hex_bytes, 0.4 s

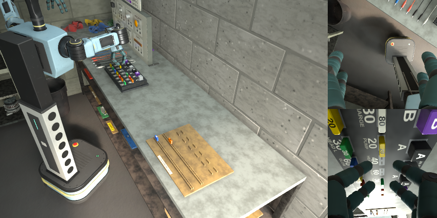R -300 887 1629, 26 90 -36, 87 -6 49, 29, tips 18 -22 130, 19 23 131, -19 19 131, -19 -20 130. L -721 567 1785, 0 100 0, 86 0 -50, 112, tips 19 66 131, 19 -66 131, -19 -66 131, -19 66 131. Base. Camera 1828, 1 63 78, 100 -1 0

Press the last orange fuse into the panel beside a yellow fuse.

3D97D69828158007EBBE08007FD80C80080080080080F8008008008007FD8087FD800800800000800800800800800800800800800800800800800800800
